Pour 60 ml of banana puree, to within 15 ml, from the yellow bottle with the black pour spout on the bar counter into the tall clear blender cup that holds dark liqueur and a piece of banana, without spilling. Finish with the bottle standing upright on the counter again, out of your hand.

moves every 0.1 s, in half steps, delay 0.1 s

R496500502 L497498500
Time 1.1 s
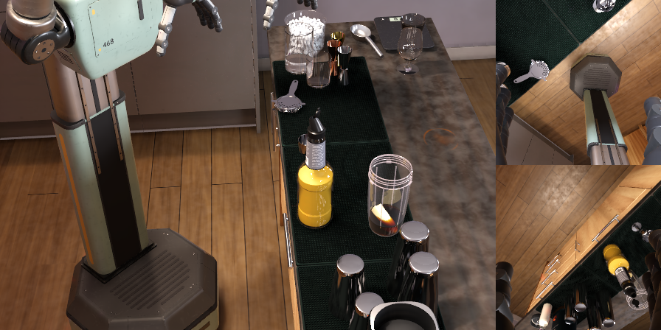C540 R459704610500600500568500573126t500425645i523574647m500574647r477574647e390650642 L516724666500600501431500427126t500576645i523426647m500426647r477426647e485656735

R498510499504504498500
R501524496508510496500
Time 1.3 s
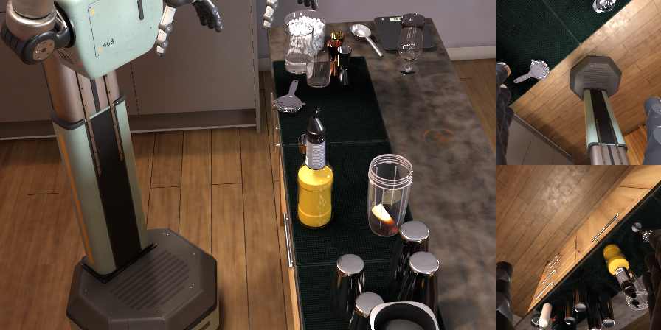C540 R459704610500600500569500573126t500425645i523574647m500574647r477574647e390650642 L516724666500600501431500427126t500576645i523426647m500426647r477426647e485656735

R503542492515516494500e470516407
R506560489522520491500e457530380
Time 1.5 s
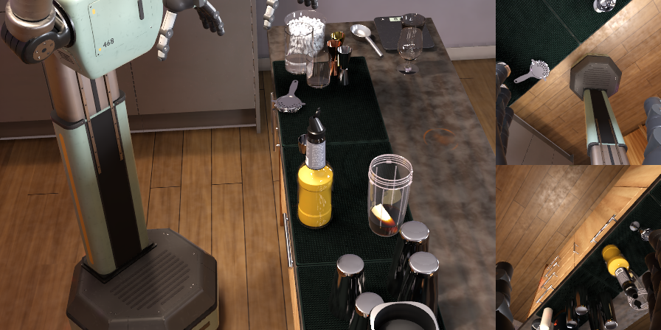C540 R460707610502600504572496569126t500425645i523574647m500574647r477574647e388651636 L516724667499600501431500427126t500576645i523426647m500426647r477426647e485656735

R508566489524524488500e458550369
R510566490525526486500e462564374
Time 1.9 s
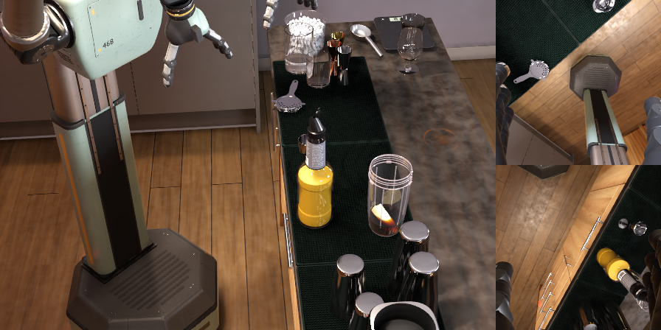C540 R463722608513597521582478553126t500425645i523574647m500574647r477574647e379660610 L516724666500600501431500427126t500576645i523426647m500426647r477426647e485656735

R512564494525526486500
R512564494524526488500
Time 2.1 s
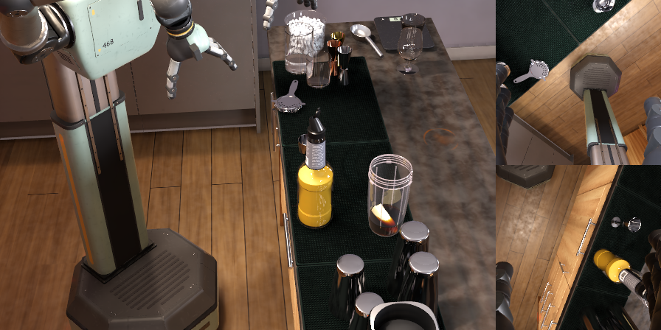C540 R465729607520594528586469542126t500425645i523574647m500574647r477574647e375668598 L516724666500600501431500427126t500576645i523426647m500426647r477426647e485656735

R512566494524526488500
R515564494524526488500
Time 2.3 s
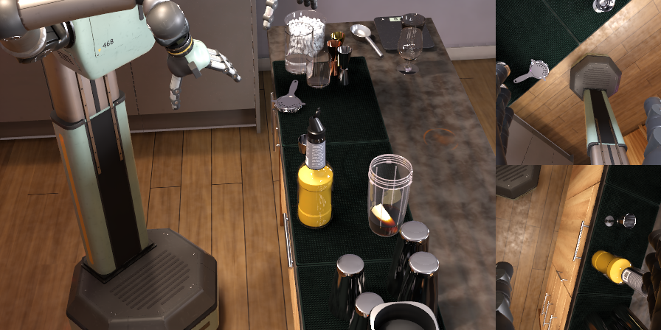C540 R466736606527590534588462530126t500425645i523574647m500574647r477574647e371677590 L516724666500600501431500427126t500576645i523426647m500426647r477426647e485656735

R515562494527526488500
R515562494525526486500e466576459
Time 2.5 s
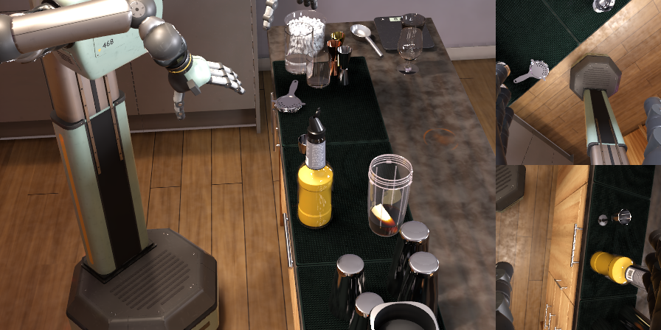C540 R468741605533587538588458520126t500425645i523574647m500574647r477574647e367687583 L516724666500600501431500427126t500576645i523426647m500426647r477426647e485656735

R515562494524526488500
R515558496524526488500
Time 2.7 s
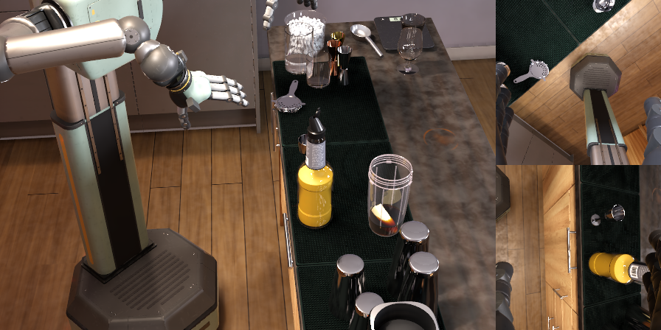C540 R470748604541581543588452507126t500425645i523574647m500574647r477574647e363695579 L516724666500600501431500427126t500576645i523426647m500426647r477426647e485656735

R515558496525526486500
R516558495525526486500
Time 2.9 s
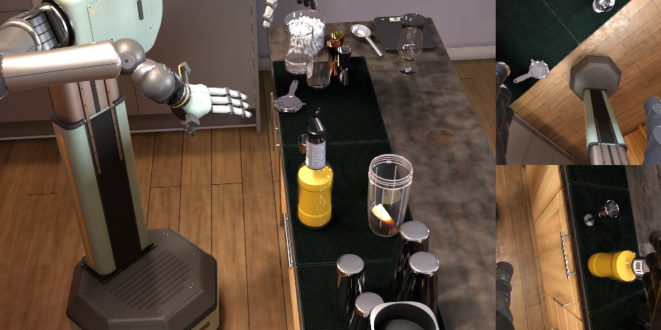C540 R472754603548575545586449494126t500425645i523574647m500574647r477574647e360703576 L516724666500600501431500427126t500576645i523426647m500426647r477426647e485656736

R516558495524526488500
R518554496524526488500
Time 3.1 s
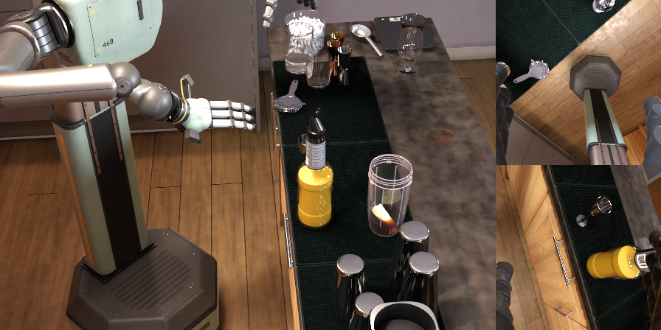C540 R475762602558566547581446477126t500425645i523574647m500574647r477574647e356711573 L516724666500600501431500427126t500576645i523426647m500426647r477426647e485656736

R518552496524526488500
R518550496524526488500e481554496
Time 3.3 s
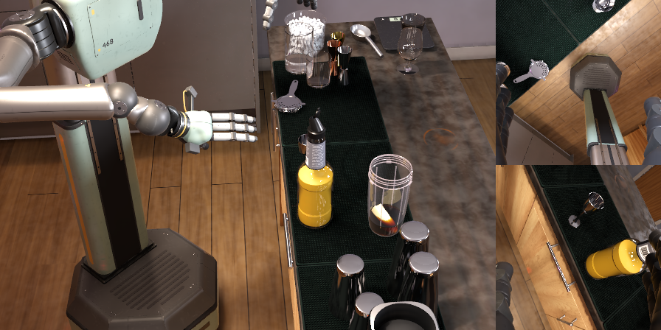C540 R477768601565559547575445464126t500425645i523574647m500574647r477574647e353718572 L516724666500600501431500427126t500576645i523426647m500426647r477426647e485656736

R518546499524526488500
R518546499525526486500
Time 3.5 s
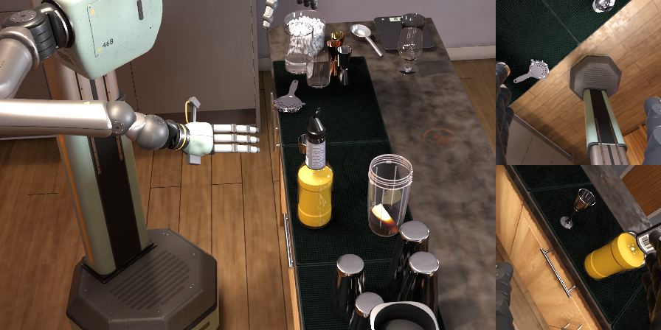C540 R480773600572552545569446452126t500425645i523574647m500574647r477574647e351724572 L516724666500600501431500427126t500576645i523426647m500426647r477426647e485656735

R521546498525526486500
R520542497524526488500
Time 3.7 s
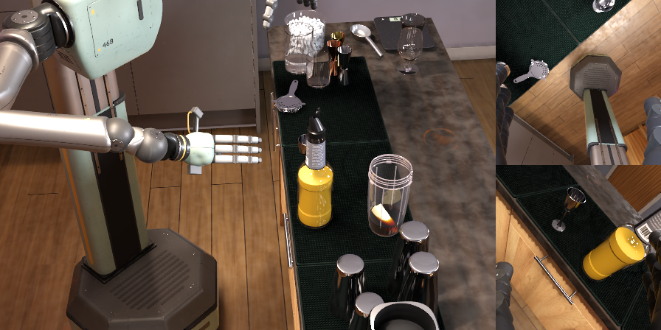C540 R481777600577546544563447443126t500425645i523574647m500574647r477574647e349730572 L516724666500600501431500427126t500576645i523426647m500426647r477426647e485656736

R520540497524528488500
R521538498524528488500
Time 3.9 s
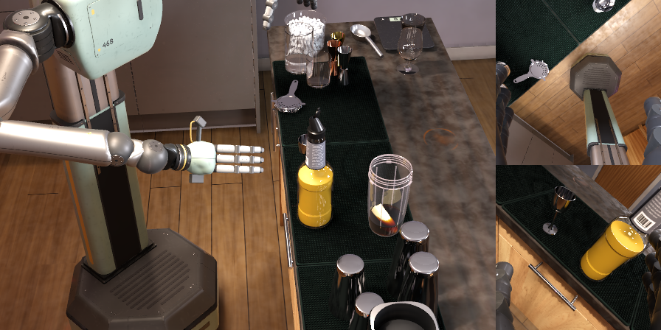C540 R485783599585537538553452430126t500425645i523574647m500574647r477574647e348736572 L516724666500600501431500427126t500576645i523426647m500426647r477426647e485656735

R522534501524526488500
R522532501524526488500e514548508
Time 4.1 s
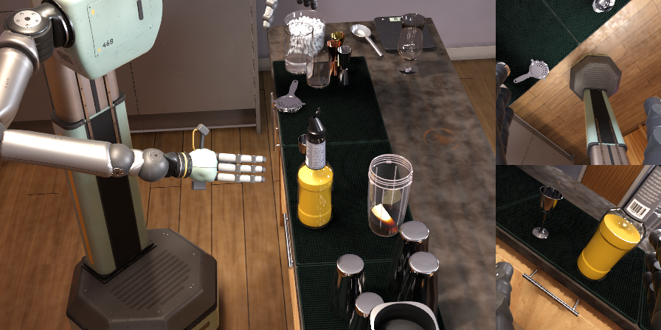C540 R487786598589531534545455423126t500425645i523574647m500574647r477574647e348742573 L516724666500600501431500427126t500576645i523426647m500426647r477426647e485656735

R522530501524526488500
R523526500524526488500
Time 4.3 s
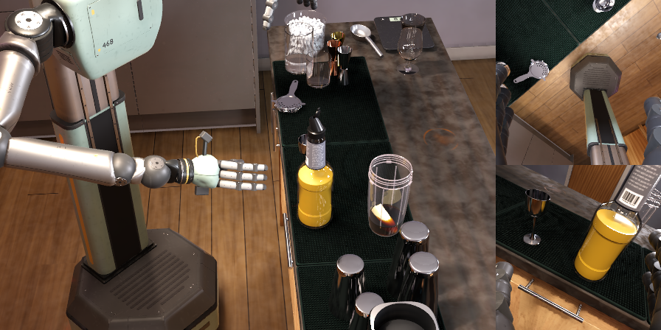C540 R490790598594523526533463414126t500425645i523574647m500574647r477574647e349747574 L516724666500600501431500427126t500576645i523426647m500426647r477426647e485656735

R523524500524528488500
R523520502524528488500
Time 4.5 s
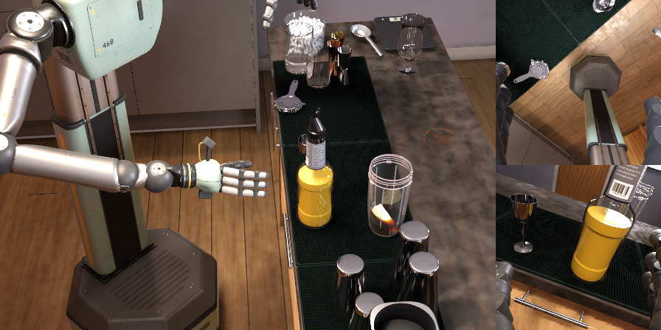C540 R493793597597516519523470407126t500425645i523574647m500574647r477574647e351753575 L516724666500600501431500427126t500576645i523426647m500426647r477426647e485656735

R523516502524528488500
R524514501524528488500
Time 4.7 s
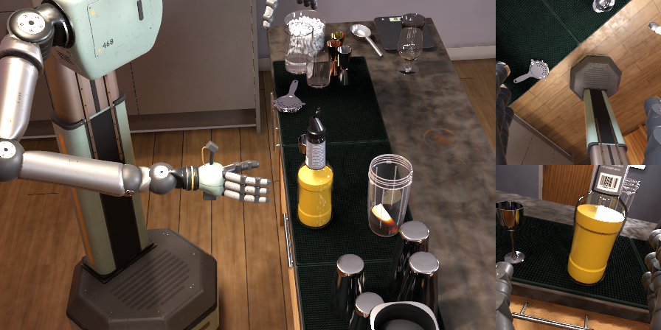C540 R495795597599511510512478403126t500425645i523574647m500574647r477574647e353759577 L516724666500600501431500427126t500576645i523426647m500426647r477426647e485656735

R524510501522526487500
R523506502522524487500e535546524
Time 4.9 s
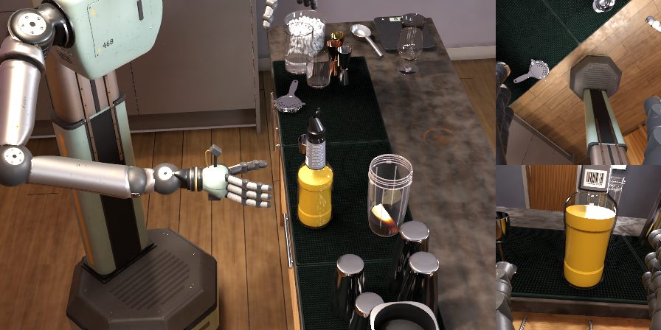C540 R497796596600507503504484401126t500425645i523574647m500574647r477574647e355765580 L516724666500600501431500427126t500576645i523426647m500426647r477426647e485656735

R518502503517520490500
R512500504512514494500
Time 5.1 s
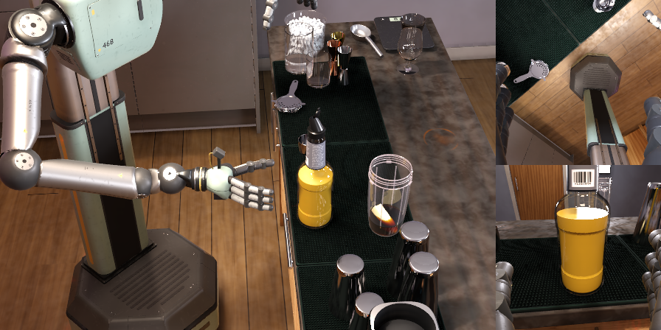C540 R501797596600502493493495400126t500425645i523574647m500574647r477574647e359770582 L516724666500600501431500427126t500576645i523426647m500426647r477426647e485656735

R505500504508508496500
hold
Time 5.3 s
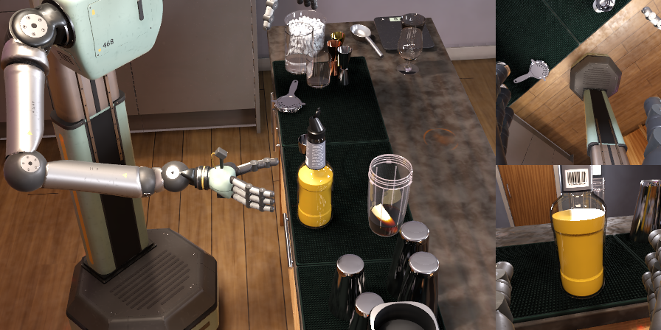C540 R502797596599500488488500401126t500425645i523574647m500574647r477574647e361773584 L516724666500600501431500427126t500576645i523426647m500426647r477426647e485656735

R499500502500502500500
hold
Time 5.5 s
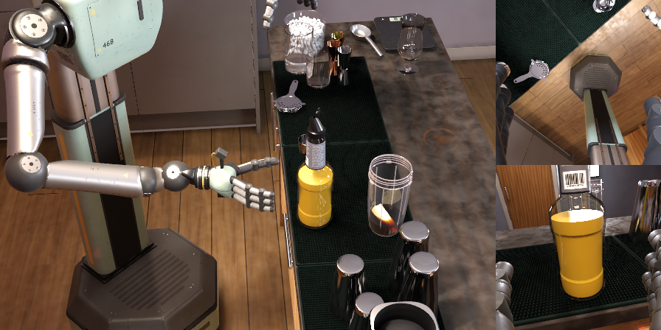C540 R502797596599500487487500401126t500425645i523574647m500574647r477574647e361773584 L516724666500600501431500427126t500576645i523426647m500426647r477426647e485656735

hold
R503502502t500504500i500496500m500496500r500496500
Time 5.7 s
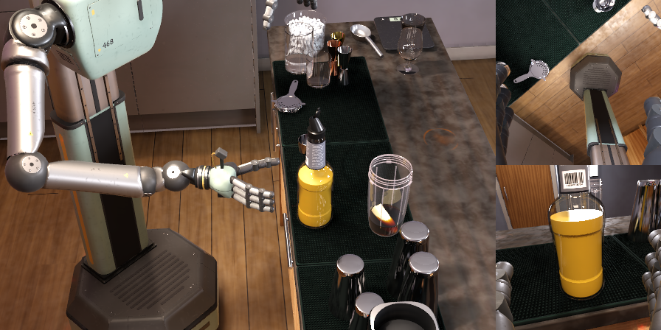C540 R502797596599500487487500401126t500425645i523574647m500574647r477574647e361774584 L516724666500600501431500427126t500576645i523426647m500426647r477426647e485656735

R512510501t500507500i500493500m500493500r500493500
R531518498t500510500i500491500m500491500r500491500
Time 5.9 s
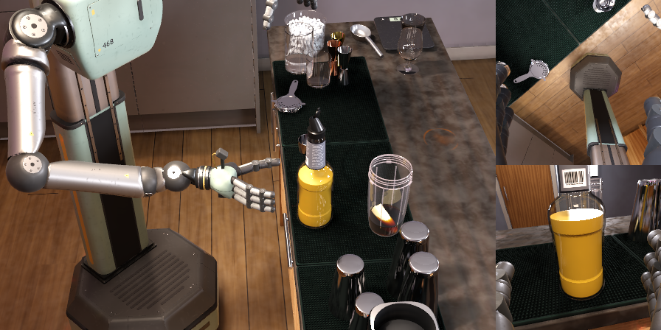C540 R503798596599500487487500401126t500427645i523571647m500571647r477571647e362774585 L516724666500600501431500427126t500576645i523426647m500426647r477426647e485656735

R552522497t500510500i500491500m500491500r500491500
R570518497t500507502i500497501m500497501r500497501
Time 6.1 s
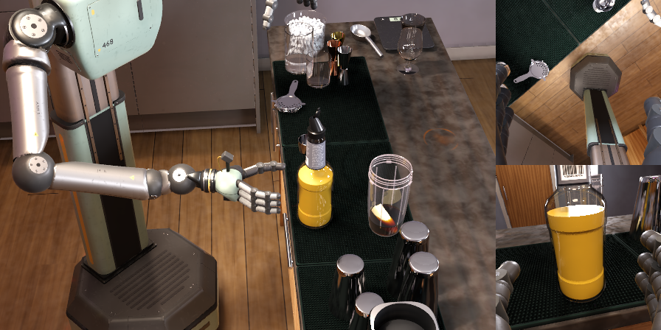C540 R505800596599500487487500401117t500431645i523566647m500566647r477566647e365775586 L516724666500600501431500427126t500576645i523426647m500426647r477426647e485656735

R578512493t500496500i500501500m500501500r500501500e576506522
R578504493t500498499i500498499m500498499r500498499
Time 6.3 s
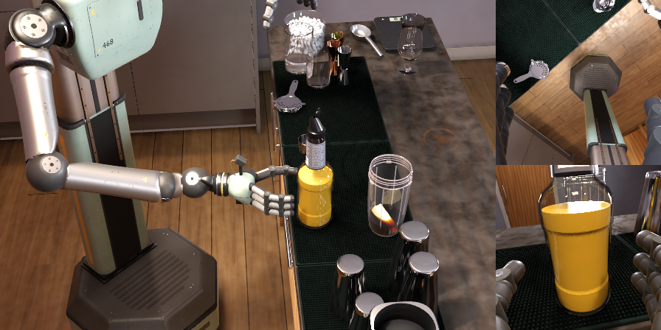C540 R515803595599500487487501401109t500436646i523563647m500563647r477563647e371777588 L516724666500600501431500427126t500576645i523426647m500426647r477426647e485656735

R575500494t500501498
R568498493t500504499
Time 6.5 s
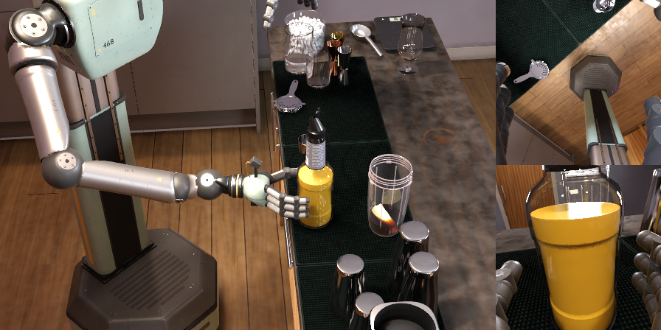C540 R524803594599500487487501401110t500434646i523562647m500562647r477562647e380777591 L516724666500600501431500427126t500576645i523426647m500426647r477426647e485656735

R554498495t500508501i500497501m500497501r500497501
R538496496t500520502i500490502m500490502r500490502
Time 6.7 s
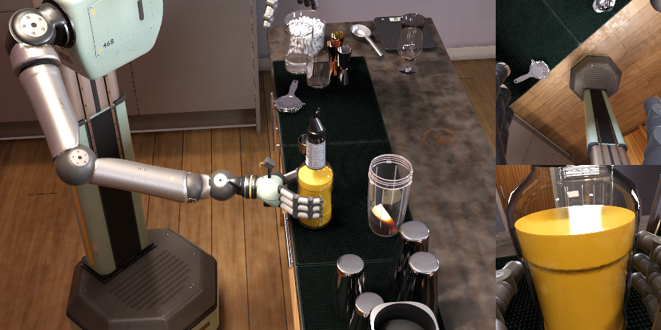C540 R531803593599500487487501401106t500437645i523560646m500560646r477560646e387778594 L516724666500600501431500427126t500576645i523426647m500426647r477426647e485656735

R524498498t500501500i500501500m500501500r500501500
R511498498t500503500i500498500m500498500r500498500
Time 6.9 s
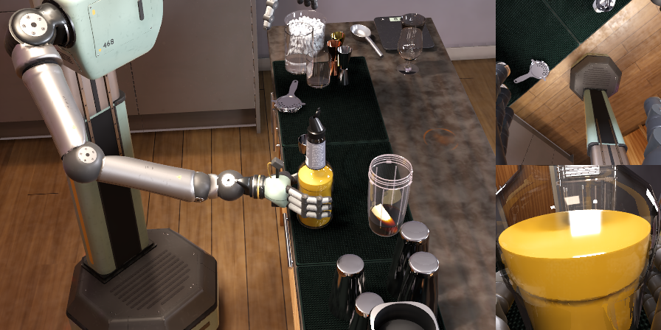C540 R535803592599500487487501401092t500446647i523555648m500555648r477555648e391778596 L516724666500600501431500427126t500576645i523426647m500426647r477426647e485656735

Rt500492498i500505499m500505499r500505499
hold
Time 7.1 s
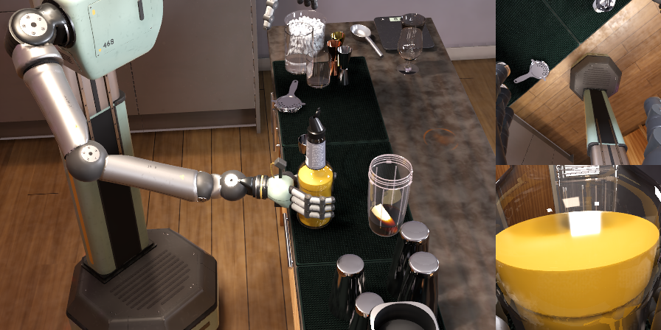C540 R537803592599500487487501401095t500444646i523557647m500557647r477557647e393778597 L516724666500600501431500427126t500576645i523426647m500426647r477426647e485656736

hold
hold
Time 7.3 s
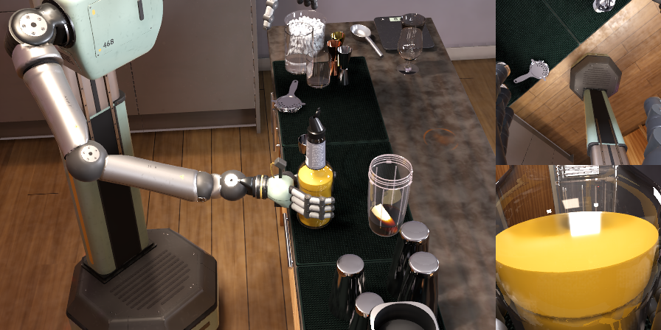C540 R536803592599500487487501401101t500440645i523559647m500559647r477559647e393778597 L516724666500600501431500427126t500576645i523426647m500426647r477426647e485656736

hold
R496496502
hold
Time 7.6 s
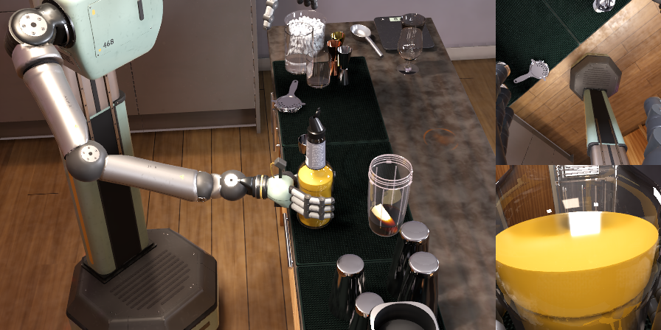C540 R536803592599500487487501401103t500439645i523560647m500560647r477560647e393778597 L516724666500600501432500427126t500576645i523426647m500426647r477426647e485656736

hold
Rt500501500
Rt500506500i500497500m500497500r500497500
Rt500506500i500496500m500496500r500496500
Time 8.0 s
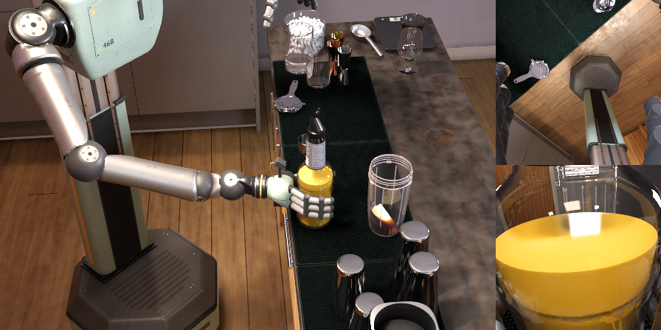C540 R536803592599500487487501401102t500440645i523560647m500560647r477560647e393778597 L516724666500600501431500427126t500576645i523426647m500426647r477426647e485656735

Rt500504500i500496500m500496500r500496500
Ri500495500m500495500r500495500
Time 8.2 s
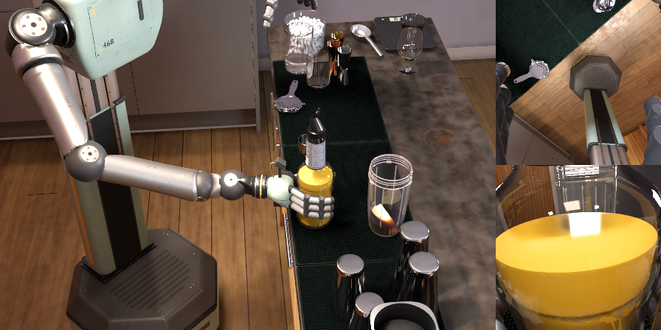C540 R536803592599500487487501401095t500444645i523557647m500557647r477557647e393778597 L516724666500600501431500427126t500576645i523426647m500426647r477426647e485656735

Rt500501500i500495500m500495500r500495500
Rt500502500i500495500m500495500r500495500
Ri500495500m500495500r500495500
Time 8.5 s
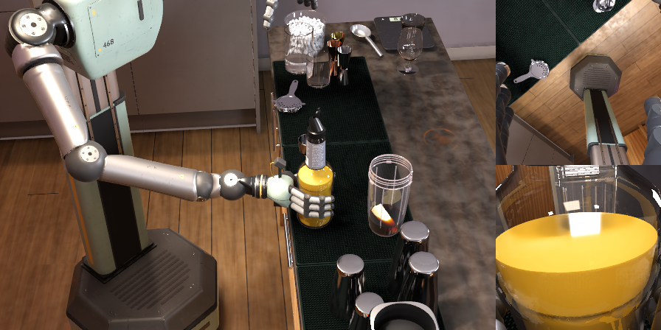C540 R536803592599500487487501401091t500444645i523554647m500554647r477554647e393778597 L516724666500600501431500427126t500576645i523426647m500426647r477426647e485656735

Rt500503500i500495500m500495500r500495500
Rt500504500i500495500m500495500r500495500
